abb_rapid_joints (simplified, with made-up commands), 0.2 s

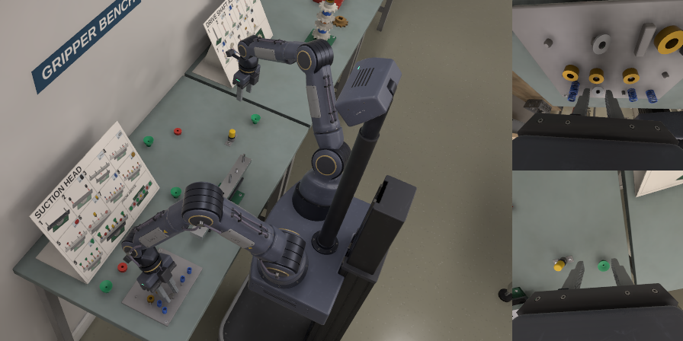R joints 5 29 -25 83 -8 62 -13, 480 -421 133, 0 -1 -100, -16 -99 1, 51. L joints 9 37 -19 102 -23 65 -13, 326 377 25, -51 6 -86, -11 -99 0, 29. Torso joints 540. Base. Camera -67 1016 1571, 19 -60 -77, -90 -43 12
T_ROB_R: MoveAbsJ [4.5,29.2,-24.6,82.7,-7.6,61.6,-13.1], v10, fine, tool0;
T_ROB_R: g_MoveTo 50.9;
T_ROB_L: MoveAbsJ [8.7,37.4,-18.9,101.5,-23.3,64.8,-12.6], v10, fine, tool0;
T_ROB_L: g_MoveTo 28.7;
Set_torso [540.5];
Set_base [0.0,0.0,0.0];

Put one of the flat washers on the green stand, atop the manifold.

T_ROB_L: MoveAbsJ [8.8,37.5,-19.0,101.7,-23.4,64.4,-12.6], v20, fine, tool0;
Set_base [0.1,0.0,0.0];
